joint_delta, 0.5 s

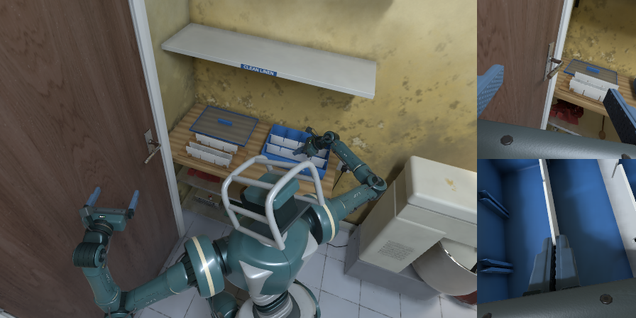R joints 30 84 -27 88 -63 64 -51, 485 -451 59, 48 49 -73, 71 -70 0, 2. L joints 11 54 65 128 -79 84 -2, 326 395 344, 90 -44 -7, -44 -90 -5, 110. Torso joints 248. Base. Camera -285 297 1066, 61 -32 -73, -42 -91 5

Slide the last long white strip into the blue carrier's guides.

R496500498500501494497513 B500500500
